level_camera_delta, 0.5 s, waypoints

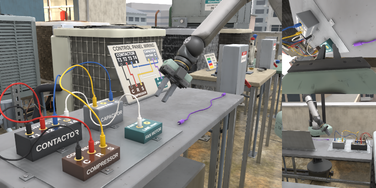R 74 230 867, -53 73 -43, 76 64 14, 23. Base. Camera 328, 0 25 97, 100 -1 0

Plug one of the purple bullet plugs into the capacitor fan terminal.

R564519521454544460500 B500500500
